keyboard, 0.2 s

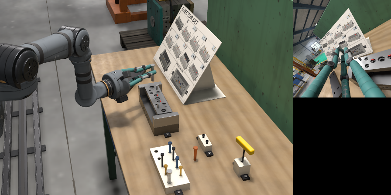R -5 808 1377, 77 5 63, 63 -1 -77, 19. Base. Camera 966, -1 56 83, 100 2 0

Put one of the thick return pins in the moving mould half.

> f6 w1 x19
